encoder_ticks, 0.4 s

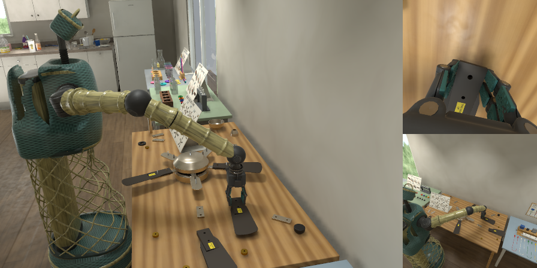R joints 106 44 25 59 -45 -55 -94, 855 -644 796, 0 0 -100, 100 -4 0, 53. Torso joints 663. Base. Camera 534 -1983 1708, 12 92 -39, 99 -14 -4
3249,2544,2337,2714,1532,1423,975,53,663,0,0,2048

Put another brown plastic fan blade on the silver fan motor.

3362,2533,2267,2835,1531,1441,1182,43,663,0,0,2048
